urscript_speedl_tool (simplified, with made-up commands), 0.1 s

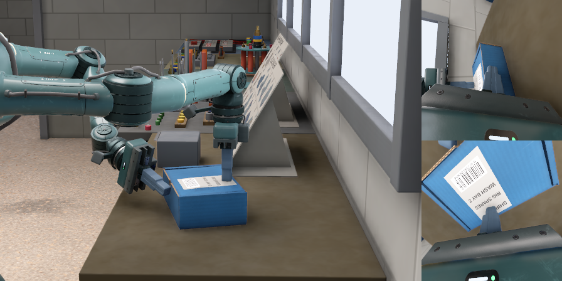R 34 422 1438, -1 100 1, 13 -1 99, 0. L -101 446 1417, 68 35 -65, -25 94 25, 0. Base. Camera 1305, 0 23 97, 100 0 0

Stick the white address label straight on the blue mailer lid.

right: speedl(in_tool([0.000, 0.000, 0.000, 0.00, 0.00, 0.00]), a=5)
right: rq_move(246)
left: speedl(in_tool([0.000, -0.001, 0.000, -0.12, -0.02, -0.02]), a=5)
left: rq_move(251)
set_base([0.000, 0.000, 0.00])
